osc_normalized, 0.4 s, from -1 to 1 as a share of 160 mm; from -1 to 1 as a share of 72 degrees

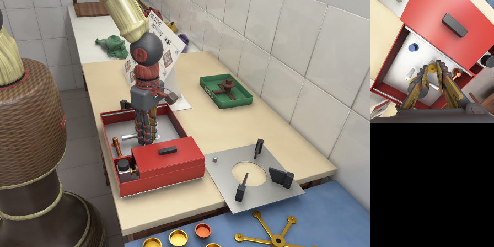R 499 -219 71, 0 0 -100, -63 -77 0, 24. Base. Camera 473 -925 632, 15 80 -58, 99 -15 5

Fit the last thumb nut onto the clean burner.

[-0.001, 0.003, -0.013, 0.000, 0.002, 0.002, 0.78, 0.000, 0.000, 0.000]
